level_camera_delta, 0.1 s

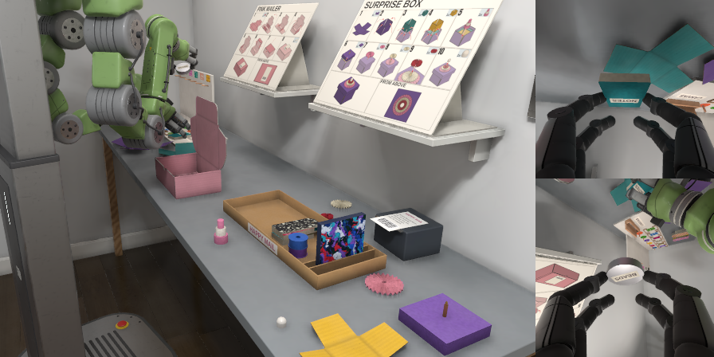R -290 142 1641, 8 42 90, -100 -1 10, 47, tips 19 -30 147, 18 33 147, -18 23 146, -18 -23 145. L -329 414 1763, 52 74 43, -64 0 77, 48, tips 19 31 147, 18 -33 147, -18 -21 144, -18 21 144. Base. Camera 533, 0 33 95, 100 -1 0

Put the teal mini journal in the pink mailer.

R492496495501500499485t500507498i499489498m500498499r500502499 L494497497500500499485t500494499i500508499m500497501r500503501 B458519464
